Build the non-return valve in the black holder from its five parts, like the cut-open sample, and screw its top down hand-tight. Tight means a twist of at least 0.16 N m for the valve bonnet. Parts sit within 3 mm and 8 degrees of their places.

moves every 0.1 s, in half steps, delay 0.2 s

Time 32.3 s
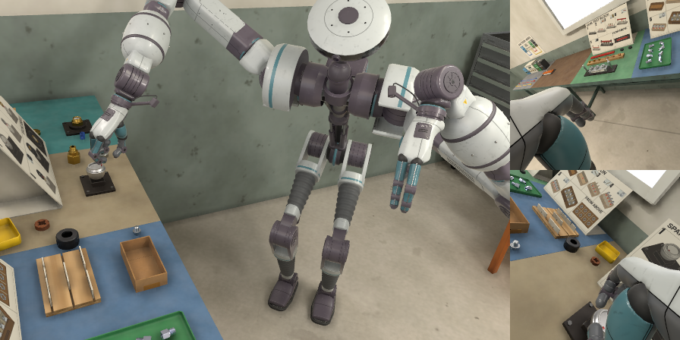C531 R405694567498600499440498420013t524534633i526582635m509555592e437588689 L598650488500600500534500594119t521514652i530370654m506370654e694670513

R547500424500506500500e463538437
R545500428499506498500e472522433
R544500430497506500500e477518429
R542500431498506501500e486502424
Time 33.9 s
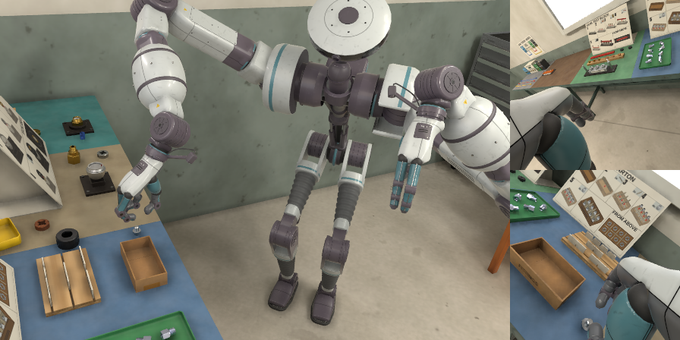C531 R438704513500600500426500433013t524534633i526582635m509555592e430590627 L598650488500600500534500594119t521514652i530370654m506370654e695670513

hold
R494508499
R490518497
R486530496
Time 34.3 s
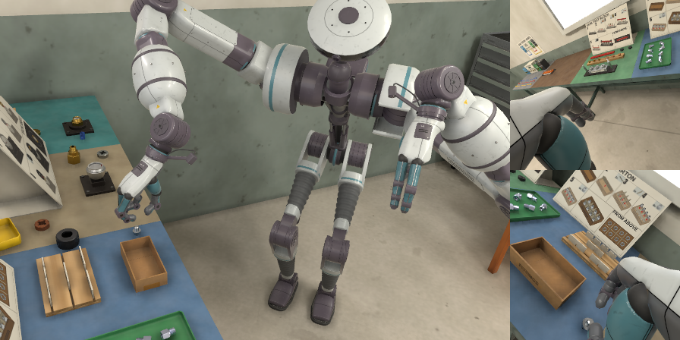C531 R438704513500600500426500433013t524534633i526582635m509555592e430590627 L598650488500600500534500594119t521514652i530370654m506370654e695670513

R485536497500502500500
R489534499
R496526498500500500500
R500518500
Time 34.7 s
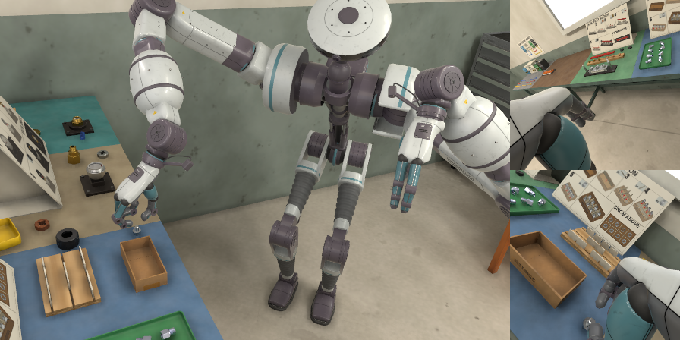C531 R435709513500600500425500434013t524534633i526582635m509555592e429593625 L598650488500600500534500594119t521514652i530370654m506370654e695670513

R500512500
R500510500
R500508500
hold
